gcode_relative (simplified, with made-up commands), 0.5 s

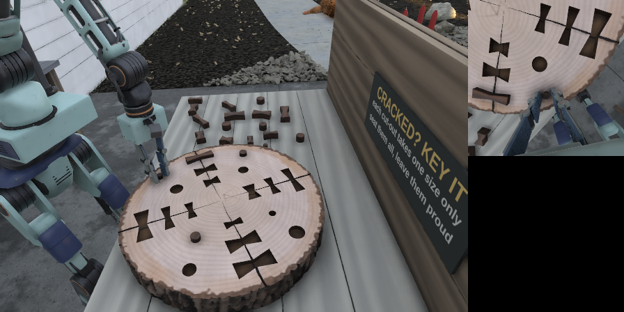R 432 26 87, 0 0 -100, -27 -96 0, 26. Base. Camera 904 -437 574, -37 72 -59, 91 40 -8

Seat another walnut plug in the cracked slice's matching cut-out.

G91 G1 X2.3 Y52.2 Z34.3 A0.0 B0.0 C0.0 S49.6
